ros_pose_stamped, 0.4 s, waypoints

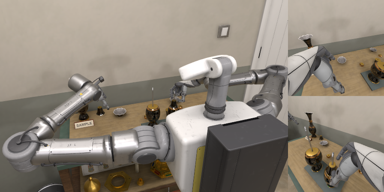R 537 -76 963, -16 47 -87, 94 34 1, 25, tips 15 22 122, 17 80 124, 7 47 80, -11 43 71. L 533 317 1029, 3 -50 -86, -100 -5 0, 66, tips 10 4 134, 16 -108 135, 7 -47 80, -11 -43 71. Base. Camera -466 381 1593, 85 -23 -48, -27 -96 -3
right_pose: {position: {x: 0.5366, y: -0.0760, z: 0.9631}, orientation: {x: -0.554, y: -0.792, z: -0.150, w: 0.209}}
right_gripper: {position: 0.0248}
right_thumb: {thumb_x: 0.0150, thumb_y: 0.0223, thumb_z: 0.1221}
right_index: {index_x: 0.0171, index_y: 0.0795, index_z: 0.1238}
right_middle: {middle_x: 0.0067, middle_y: 0.0470, middle_z: 0.0800}
right_ring: {ring_x: -0.0106, ring_y: 0.0430, ring_z: 0.0711}
left_pose: {position: {x: 0.5328, y: 0.3169, z: 1.0287}, orientation: {x: 0.701, y: -0.664, z: 0.190, w: 0.178}}
left_gripper: {position: 0.0657}
left_thumb: {thumb_x: 0.0096, thumb_y: 0.0040, thumb_z: 0.1341}
left_index: {index_x: 0.0160, index_y: -0.1084, index_z: 0.1353}
left_middle: {middle_x: 0.0068, middle_y: -0.0472, middle_z: 0.0799}
left_ring: {ring_x: -0.0106, ring_y: -0.0434, ring_z: 0.0712}
base: {forward: 0.0000, left: 0.0000, turn_left: 0.000}

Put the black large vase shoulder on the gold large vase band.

right_pose: {position: {x: 0.5460, y: -0.1313, z: 1.0229}, orientation: {x: -0.580, y: -0.773, z: -0.157, w: 0.204}}
right_gripper: {position: 0.0251}
right_thumb: {thumb_x: 0.0149, thumb_y: 0.0217, thumb_z: 0.1221}
right_middle: {middle_x: 0.0067, middle_y: 0.0470, middle_z: 0.0794}
right_ring: {ring_x: -0.0106, ring_y: 0.0430, ring_z: 0.0712}
left_pose: {position: {x: 0.5547, y: 0.3145, z: 1.0012}, orientation: {x: 0.784, y: -0.561, z: 0.219, w: 0.150}}
left_gripper: {position: 0.0419}
left_thumb: {thumb_x: 0.0128, thumb_y: -0.0130, thumb_z: 0.1288}
left_index: {index_x: 0.0160, index_y: -0.0911, index_z: 0.1326}
left_middle: {middle_x: 0.0068, middle_y: -0.0472, middle_z: 0.0800}
left_ring: {ring_x: -0.0106, ring_y: -0.0432, ring_z: 0.0713}
base: {forward: -0.0001, left: 0.0000, turn_left: 0.000}
